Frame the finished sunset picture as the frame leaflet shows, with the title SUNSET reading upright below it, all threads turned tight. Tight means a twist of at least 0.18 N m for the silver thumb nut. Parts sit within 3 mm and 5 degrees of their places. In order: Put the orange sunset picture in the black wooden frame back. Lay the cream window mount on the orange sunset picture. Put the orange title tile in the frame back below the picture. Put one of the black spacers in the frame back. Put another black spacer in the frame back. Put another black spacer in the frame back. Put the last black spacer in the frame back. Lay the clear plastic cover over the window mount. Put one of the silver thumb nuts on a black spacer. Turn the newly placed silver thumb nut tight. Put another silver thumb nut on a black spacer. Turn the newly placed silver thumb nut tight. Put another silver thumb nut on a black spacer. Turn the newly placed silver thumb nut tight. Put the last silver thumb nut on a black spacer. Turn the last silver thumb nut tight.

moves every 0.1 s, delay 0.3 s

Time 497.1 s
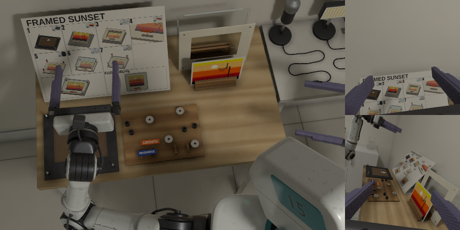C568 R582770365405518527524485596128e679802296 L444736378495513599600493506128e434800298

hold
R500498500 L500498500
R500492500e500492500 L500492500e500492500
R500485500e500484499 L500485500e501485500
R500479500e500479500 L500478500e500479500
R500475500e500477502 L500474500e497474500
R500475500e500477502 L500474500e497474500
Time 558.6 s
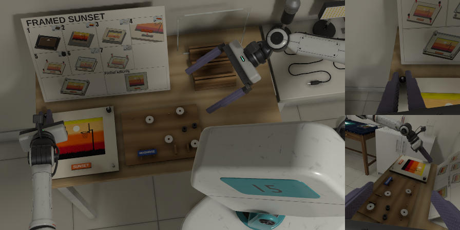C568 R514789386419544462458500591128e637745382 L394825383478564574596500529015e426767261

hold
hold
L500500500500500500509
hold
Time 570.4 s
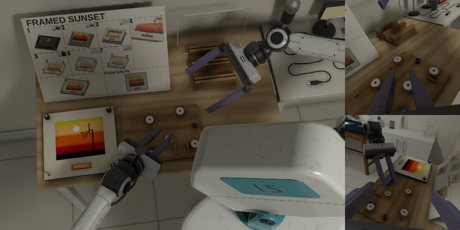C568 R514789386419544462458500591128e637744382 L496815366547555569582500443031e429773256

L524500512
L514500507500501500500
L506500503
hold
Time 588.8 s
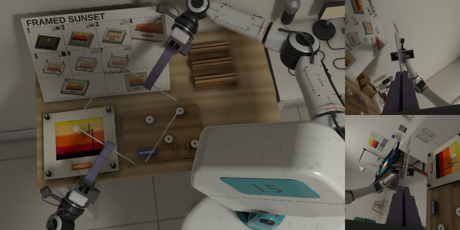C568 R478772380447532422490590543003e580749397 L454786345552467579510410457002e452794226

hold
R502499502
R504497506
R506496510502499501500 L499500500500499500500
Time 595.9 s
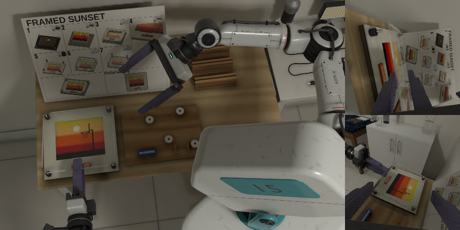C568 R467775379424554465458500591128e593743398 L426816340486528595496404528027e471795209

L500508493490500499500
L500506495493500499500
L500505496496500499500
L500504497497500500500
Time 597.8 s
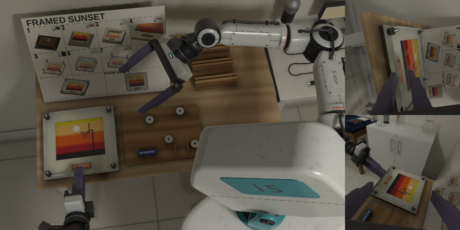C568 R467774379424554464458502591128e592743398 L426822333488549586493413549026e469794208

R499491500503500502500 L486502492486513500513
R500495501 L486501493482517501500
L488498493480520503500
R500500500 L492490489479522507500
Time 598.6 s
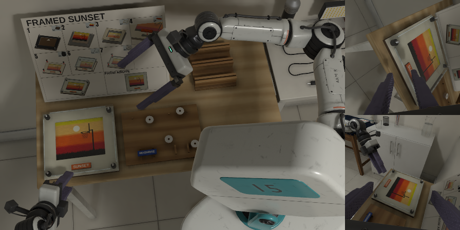C568 R467767379424555465458500591128e593740399 L419818325513581557524441577039e436774219

L500499490479525513500
L499507494481522511500
L498510497485518509500e492493528
L499510499490512506500e494491517
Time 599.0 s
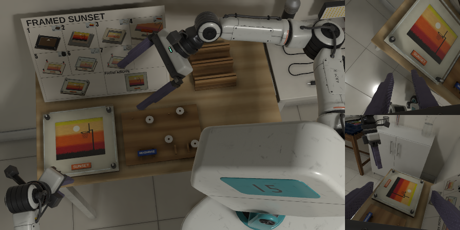C568 R467767379424554465458500591128e593740399 L419813319510597524563476574039e427768235

L499507499494507504500e496493510
hold
hold
L500500501500500500500
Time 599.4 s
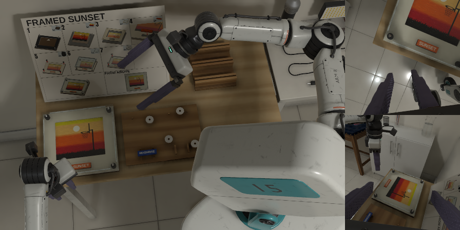C568 R467767379424554465458500591128e593740399 L418816318501600502580498559039e424765244

hold
B500500499
B500500492
B500500480
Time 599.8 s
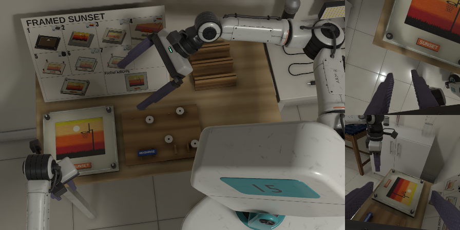C568 R467767379424554465458500591128e593740399 L418817318500600500581500558039e424765244

R501500501 B500500465
L501500501 B500500451
R501500501 B500500441
L500500501 B500500434
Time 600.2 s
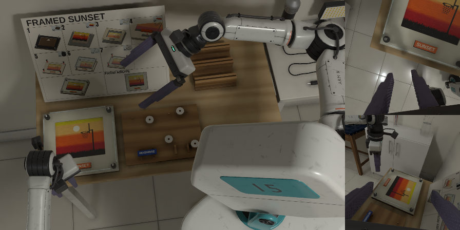C568 R471767382423555468462500592128e600740396 L420817323500600501584500555039e423765252

R501500500 L500499501 B500500429
B500500427
B500500430
B500500435
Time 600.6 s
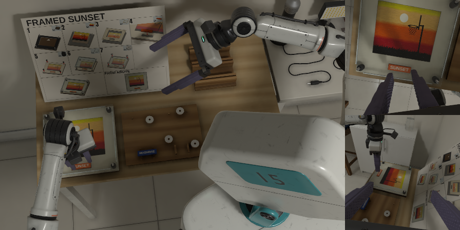C568 R492767395418554483479500598128e623740384 L431817346500600500592500539039e421765277

B500500444
R499500500 B500500454
B500500467
L499501499 B500500482
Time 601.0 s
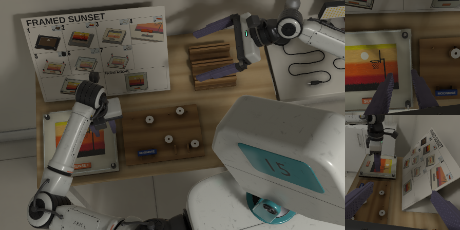C568 R519767404416554500500500600128e643740367 L449817369500600500598500519039e424765303

R498500500 B498500490
L498500499 B491500483
L500499500 B481500466
R503499499 B474501451
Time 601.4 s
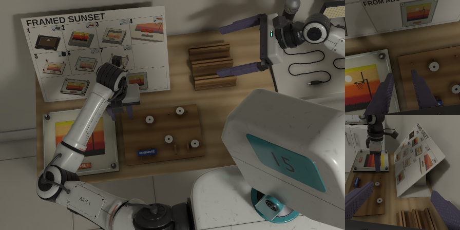C568 R530767407416554507509500600128e649740360 L457817377500600500599500510039e426765311

B472501447
L501500500 B476501455
B485501472
L499501501
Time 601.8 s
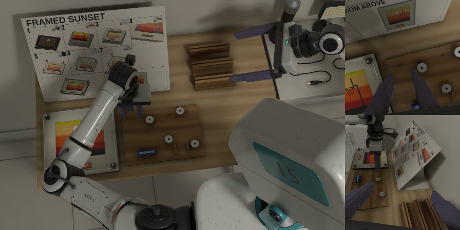C568 R545767400418554517520500598128e660740337 L470817379500600500600500499039e432765317

R498501501 L498501501
R498501501
hold
hold
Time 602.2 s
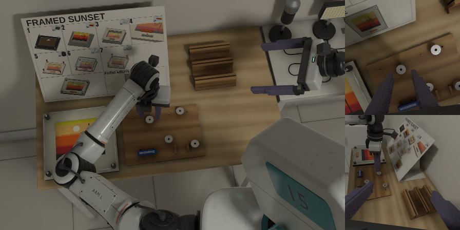C568 R554767394419554522527500596128e663740328 L478817378500600500600500492039e435765319

hold
L500505500
L500510500500500500495
L501516501
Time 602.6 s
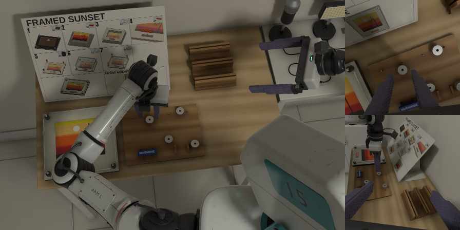C568 R554767394419554522526500597128e663740328 L478817379500600500600500492039e435765319

L501520501500501500500
L500522501
L500520501
L500515500
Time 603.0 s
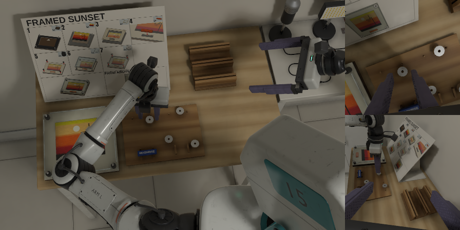C568 R554767394419554522526500597128e663740328 L478822379500600500600500492034e435767318

L500508500
hold
hold
L500500500500500500485
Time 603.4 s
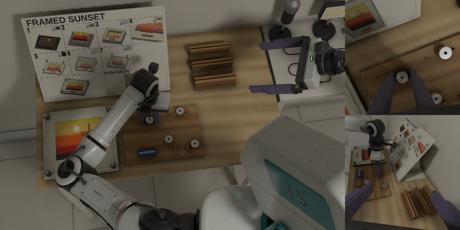C568 R554767394419554522526500596128e663740328 L478830379500600500600500491034e436769317

hold
hold
hold
hold
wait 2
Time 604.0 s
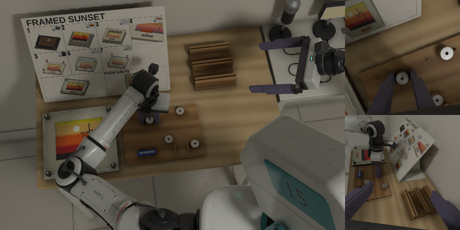C568 R554767394419554522526500596128e663740328 L478830379500600500600500491025e436769317

hold
hold
hold
L500501501
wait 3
L500496500
L499491500
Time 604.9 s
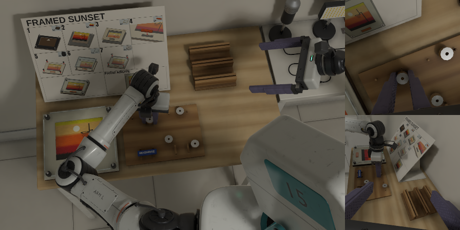C568 R554767394419554522526500597128e663740328 L478830379500600500600500491025e436769317

L494485500500496500500
L488481500500490500500
L479480500499481500500
L470482501499473500500
L458488501500464500500
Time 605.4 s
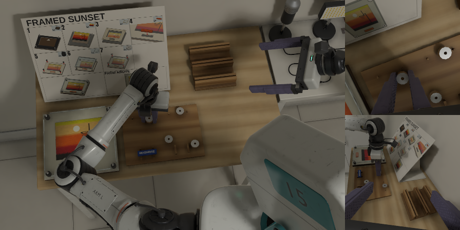C568 R554767394419554522526500597128e663740328 L476825379500600501600500496025e434767317

L450494500500456500500
L447497500500453500500
L446498501500452501500
L445498501500452501500
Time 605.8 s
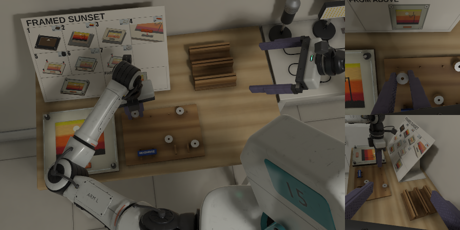C568 R554767394419554522526500597128e663740328 L461819380501600500591499541025e429763311

L445499501500452501500
L445499501500451501500
L445498501500451501500
L445498501500452501500
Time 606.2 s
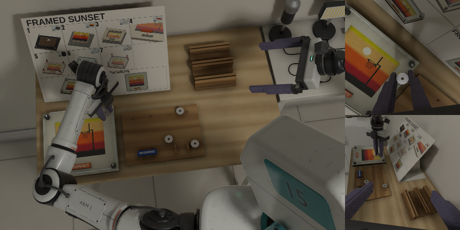C568 R554767394419554522526500596128e663740328 L437818380501600500541500591025e424759306

L446499501500453501500
L451501501500456501500
L458504501500462501500
L468506501500471501500
